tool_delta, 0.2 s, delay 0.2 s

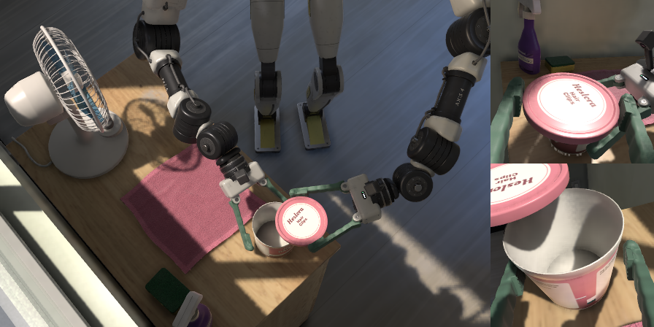R 20 1333 465, 51 47 -73, -82 0 -57, 124. L 89 1243 456, -94 19 -27, -27 0 96, 117. Camera 1379, -3 90 43, 100 3 0

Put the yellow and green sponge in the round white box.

R491513447496497503499 L484472419499500500491
